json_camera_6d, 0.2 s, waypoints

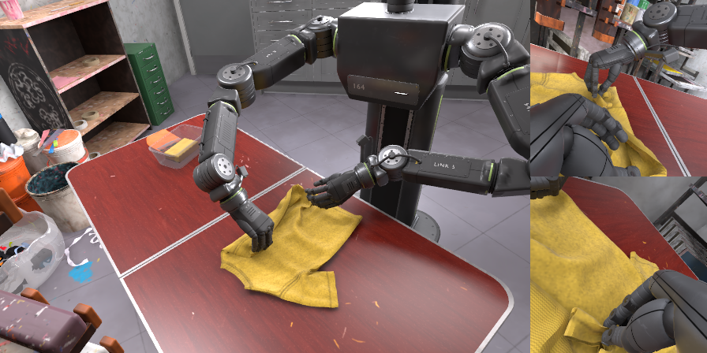R -5 153 784, 10 79 61, 81 29 -51, 0, tips 13 33 105, 18 44 106, 3 42 106, -11 38 103, -23 40 92. L 124 30 860, -65 12 75, 60 -52 60, 26, tips 12 -20 104, 18 -58 105, 4 -59 105, -10 -59 102, -23 -61 92. Base. Camera 619, -10 -79 -60
{"right": {"position": [-0.005, 0.153, 0.784], "rotation": [0.579, -0.544, 0.608, 0.809, 0.288, -0.513], "gripper": 0.000, "thumb": [0.013, 0.033, 0.105], "index": [0.018, 0.044, 0.106], "middle": [0.003, 0.042, 0.106], "ring": [-0.011, 0.038, 0.103], "little": [-0.023, 0.040, 0.092]}, "left": {"position": [0.124, 0.030, 0.860], "rotation": [-0.464, -0.844, -0.270, 0.602, -0.523, 0.604], "gripper": 0.026, "thumb": [0.012, -0.020, 0.104], "index": [0.018, -0.058, 0.105], "middle": [0.004, -0.059, 0.105], "ring": [-0.010, -0.059, 0.102], "little": [-0.023, -0.061, 0.092]}, "base": [0.000, 0.000, 0.000]}

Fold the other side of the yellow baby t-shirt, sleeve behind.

{"right": {"position": [-0.005, 0.153, 0.784], "rotation": [0.578, -0.544, 0.608, 0.809, 0.287, -0.512], "gripper": 0.000, "thumb": [0.018, 0.074, 0.079], "index": [0.015, 0.020, 0.093], "middle": [0.004, 0.030, 0.098], "ring": [-0.011, 0.039, 0.102], "little": [-0.023, 0.040, 0.092]}, "left": {"position": [0.135, 0.026, 0.844], "rotation": [-0.545, -0.833, -0.098, 0.647, -0.492, 0.583], "gripper": 0.026, "thumb": [0.012, -0.020, 0.104], "index": [0.018, -0.058, 0.105], "middle": [0.004, -0.059, 0.105], "ring": [-0.010, -0.059, 0.102], "little": [-0.023, -0.061, 0.091]}, "base": [0.000, 0.000, 0.000]}
